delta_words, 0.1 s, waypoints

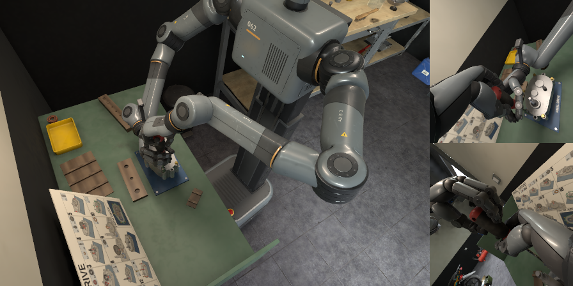R -78 723 451, 93 -1 -37, -37 1 -93, 3, tips 17 37 123, 24 57 125, 6 57 125, -14 57 121. L -104 671 462, 0 100 0, 98 0 -20, 33, tips 17 -22 124, 26 -72 124, 6 -71 125, -13 -40 67. Base. Camera 1807, 8 82 57, 99 -10 0

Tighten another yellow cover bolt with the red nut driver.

R near 1 close 1t499500501i500500500m500500500r500500500 L left 1 up 1 near 1 cw 22 close 21t500494499i499507500m500504499r500500500 B500500500
